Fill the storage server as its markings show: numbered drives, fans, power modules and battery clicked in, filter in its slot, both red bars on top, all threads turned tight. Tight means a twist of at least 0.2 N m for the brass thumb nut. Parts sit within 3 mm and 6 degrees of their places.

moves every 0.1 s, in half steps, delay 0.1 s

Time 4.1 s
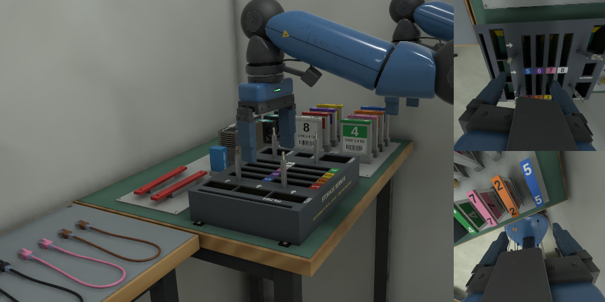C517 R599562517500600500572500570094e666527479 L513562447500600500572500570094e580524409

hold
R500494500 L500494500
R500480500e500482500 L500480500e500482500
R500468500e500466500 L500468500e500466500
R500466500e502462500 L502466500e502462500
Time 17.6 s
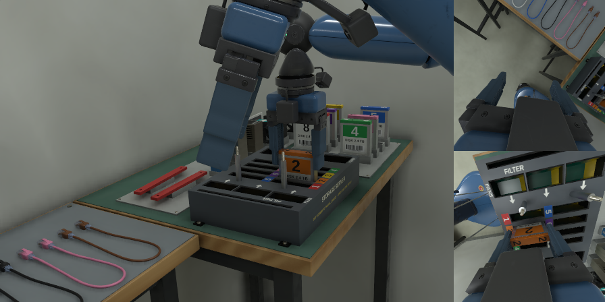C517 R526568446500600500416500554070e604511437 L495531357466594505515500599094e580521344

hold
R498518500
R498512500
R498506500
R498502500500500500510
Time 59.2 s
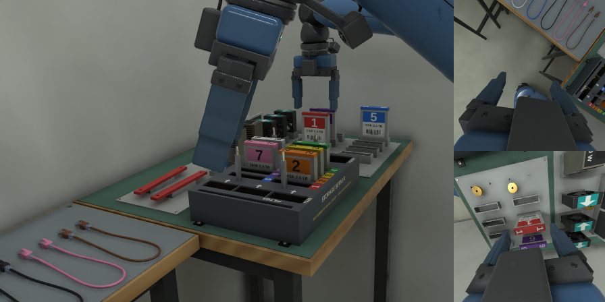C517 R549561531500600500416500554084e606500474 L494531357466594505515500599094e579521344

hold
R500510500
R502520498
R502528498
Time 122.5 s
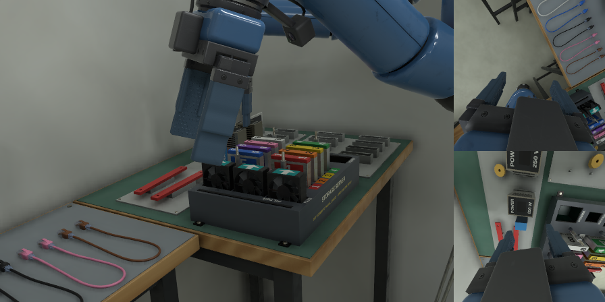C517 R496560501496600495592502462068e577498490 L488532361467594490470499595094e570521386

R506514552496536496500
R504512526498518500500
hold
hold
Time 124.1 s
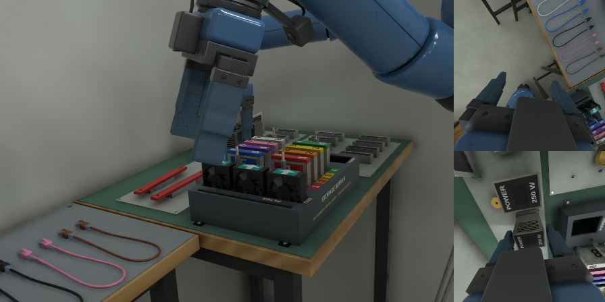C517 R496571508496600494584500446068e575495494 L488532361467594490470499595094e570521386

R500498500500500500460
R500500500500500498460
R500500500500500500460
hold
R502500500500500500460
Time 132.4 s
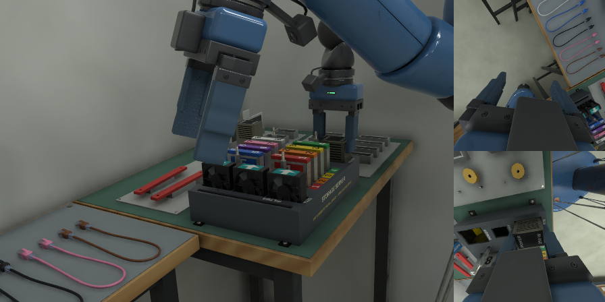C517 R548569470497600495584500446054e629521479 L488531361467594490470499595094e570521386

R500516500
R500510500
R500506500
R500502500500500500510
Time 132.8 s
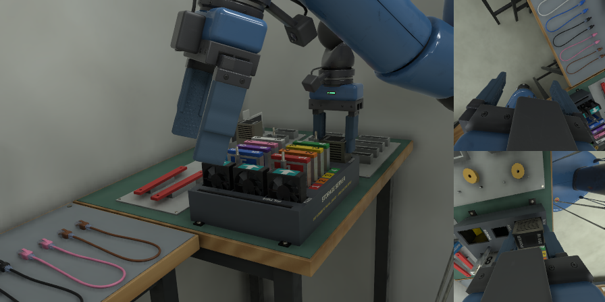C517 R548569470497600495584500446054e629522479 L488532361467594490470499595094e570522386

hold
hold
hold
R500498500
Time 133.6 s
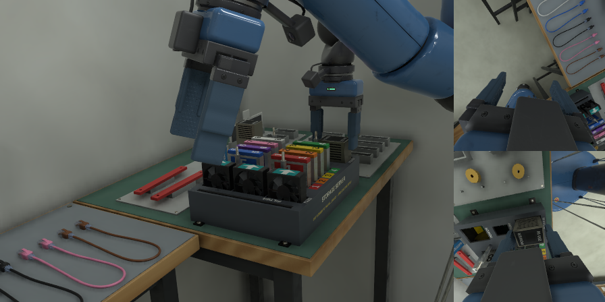C517 R548565470497600495584500446064e628521479 L488532361467594490470499595094e570521386

R472442538
R454466562502500498500
R444488576
R438500582502500498500
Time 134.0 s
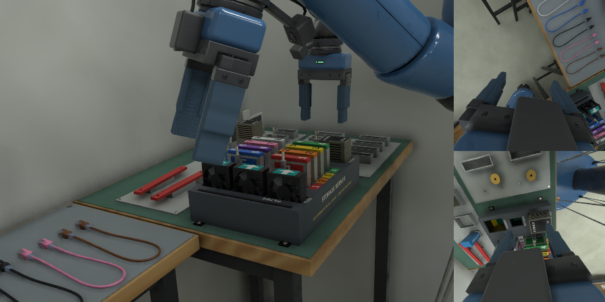C517 R541554480497600495584500446068e617520481 L488532361467594490470499595094e570521386

R438504586504500498500
R438506586
R438506584504500500500
R438506582504500498500
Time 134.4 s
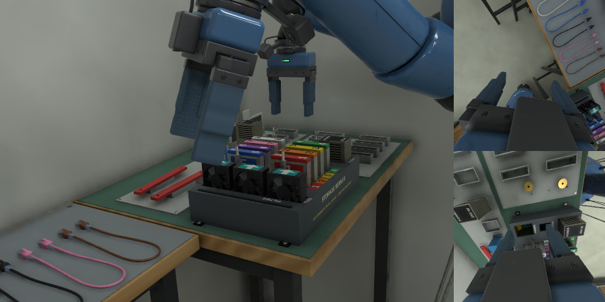C517 R527555498499600497584499446068e602515487 L488532361467594490470499595094e570521386

R438508582
R438510582504500500500
R442516578
R450520568504500500500
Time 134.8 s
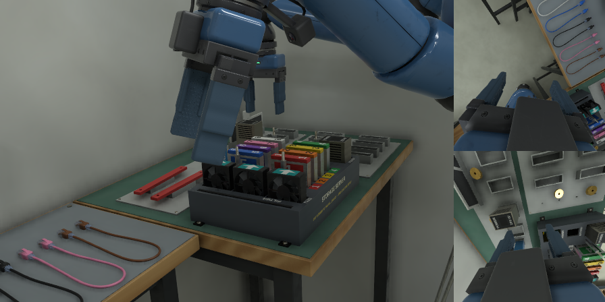C517 R513558517500600499584499446068e588506495 L488532361467594490470499595094e570521386

R468522544
R486522518
R496514504
hold
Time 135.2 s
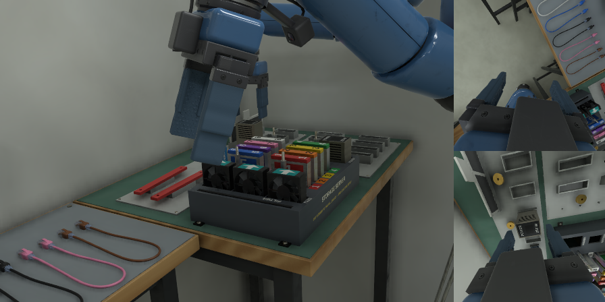C517 R507562525501600500584499446068e582501499 L488532361468594490470500595094e570521386

hold
hold
R500510500
R500520500
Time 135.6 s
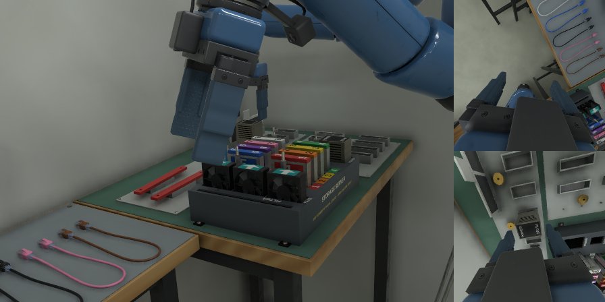C517 R507563525500600500584500446068e582501499 L488532361467594490470499595094e570521386

R500528500
R500532500
R500530498
R500522498
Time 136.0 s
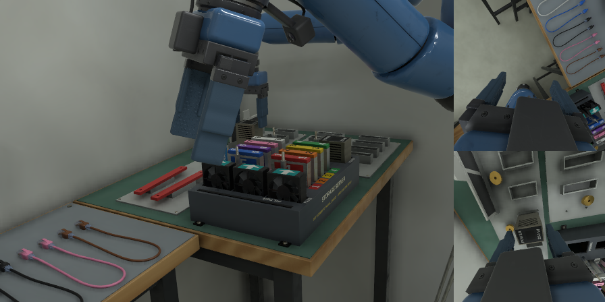C517 R507569525500600500584500446068e582501499 L488532361467594490470499595094e570521386

R500512500
hold
hold
R502498500500500500460
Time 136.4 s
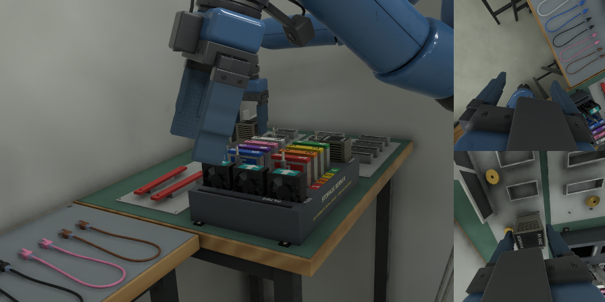C517 R507571525500600500584500446068e581500499 L488532361467594490470499595094e570521386

R502500500500500500460
R500500500500500500460
hold
R500498500500500500460
R502502500500500500460
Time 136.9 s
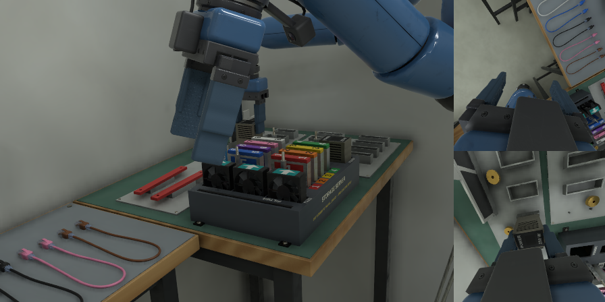C517 R507571525500600500584500446054e581500499 L488532361467594490470499595094e570521386

R500500500500500500490
R500488500500500500490
R502470498500500500490
R504446488
R510430472
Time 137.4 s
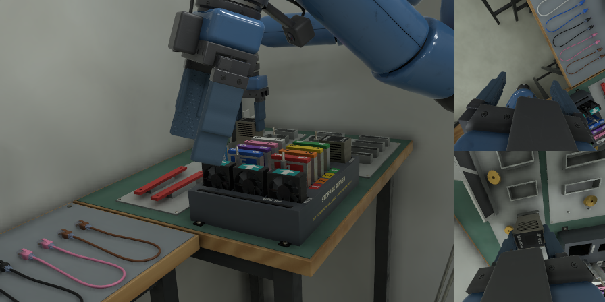C517 R507567525500600500584500446054e583502498 L488532361468594490470500595094e570522386

R520434440
R530450414
R534470402
R534482400
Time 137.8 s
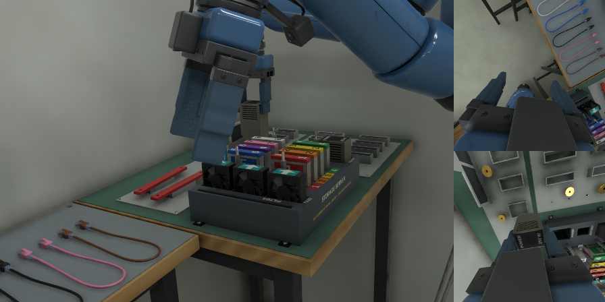C517 R512555510500600500584500446054e590508490 L488532361468594490470500595094e570521386

R534490402
R530496414
R520504442
R512508470
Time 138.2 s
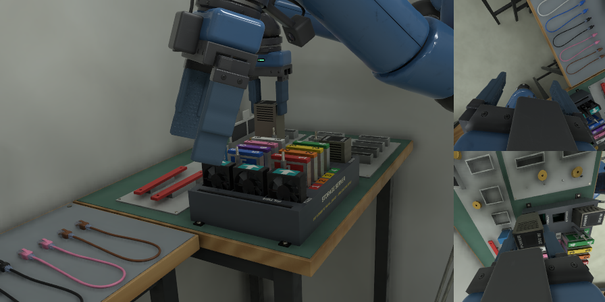C517 R519554491500600500584500446054e597513483 L488532361468594490470500595094e570521386

R504506488
hold
hold
hold
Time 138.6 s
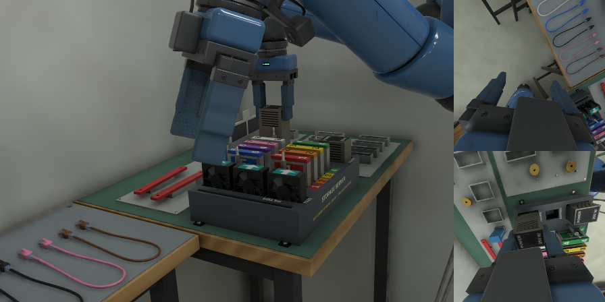C517 R520555488500600500584500446054e598513482 L488532361467594490470500595094e570521386

R500502498500500502500
R500506498498500502500
R500512500
R500514502
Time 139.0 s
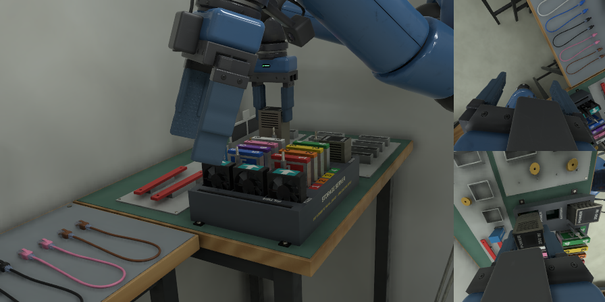C517 R520557488499600499584500446054e598513483 L488532361467594490470499595094e570521386

R502518500
R502524500
R500530500
R498532500
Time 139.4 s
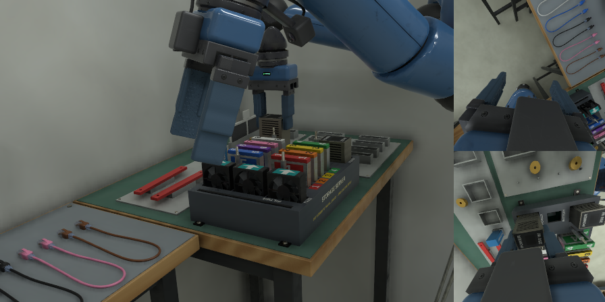C517 R520562488500600499584500446054e599514482 L488532361467594490470500595094e570521386

R500534500
R498538500
R498538500
R498540500
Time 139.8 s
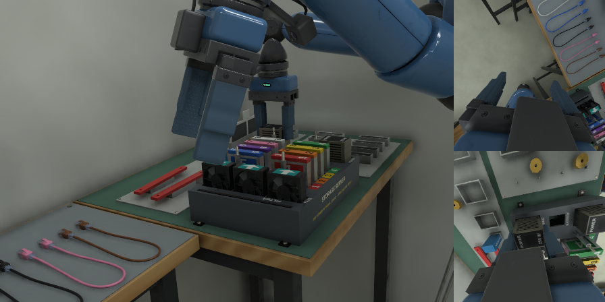C517 R520567488500600500584500446054e599513482 L489531361467594490470499595094e570521386

R498528500
hold
R500518500
hold
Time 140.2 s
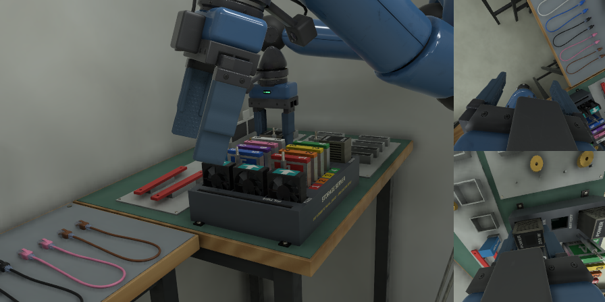C517 R520570488500600499584500446054e599513483 L488531361467594490470499595094e570521386

R500516500
R500508500
R500502500500500502510
hold
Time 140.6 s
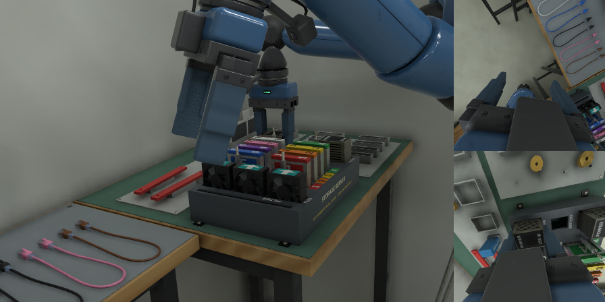C517 R520570488500600499584500446054e599514482 L488532361467594490470499595094e570522386

R500500498
hold
hold
R500500500
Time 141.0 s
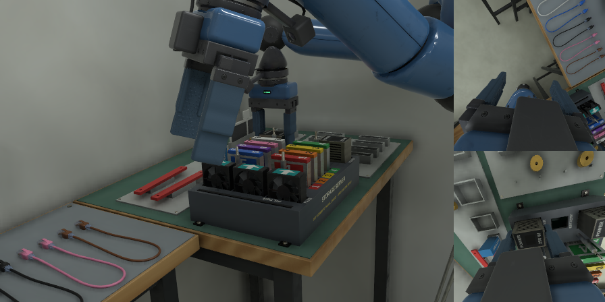C517 R520570488500600499584500446064e600514482 L488532361467594490470499595094e570522386

R500498500
R500488500
R500474500
R496450502
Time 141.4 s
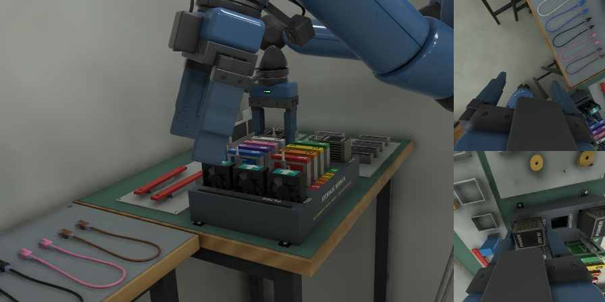C517 R520568488499600499584500446064e600514482 L488532361467594490470499595094e570521386

R488430504498500502482
R462430508492500506500
R434444514486500508500
R414466518482500510500
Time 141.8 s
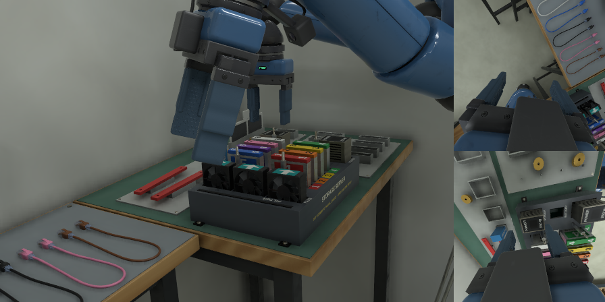C517 R514554489496600495584501446064e592510485 L488531361467594490470499595094e570521386

R404490520480500512500
R406520518482500514500
R420544516484500512500
R446562510488500510500
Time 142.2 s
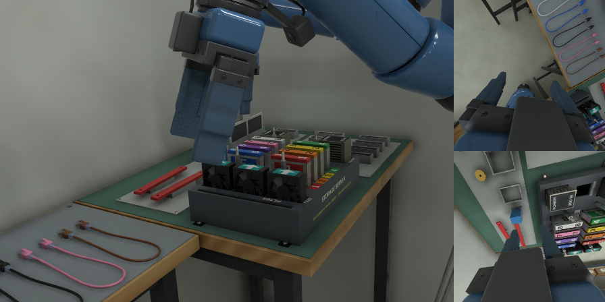C517 R494555493488598481584500446046e578499491 L488532361468594490470500595094e570521386

R470568506494500506500
R488558502498500504500
R496536500
R502518500
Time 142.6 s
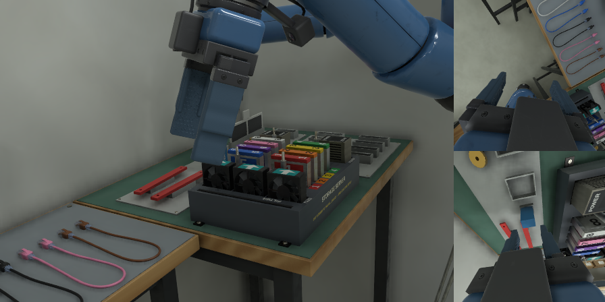C517 R487567495485596477584500446046e573494493 L488532361467594490470499595094e570521386

hold
hold
R500500500
hold
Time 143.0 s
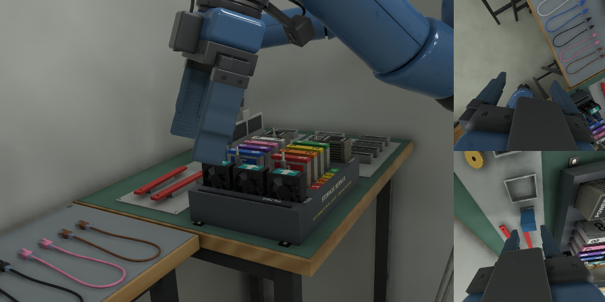C517 R488568495485596477584501446046e573494493 L488532361467594490470499595094e570521386

R500502500
R500508500
R500516500
R500524500
R500528500
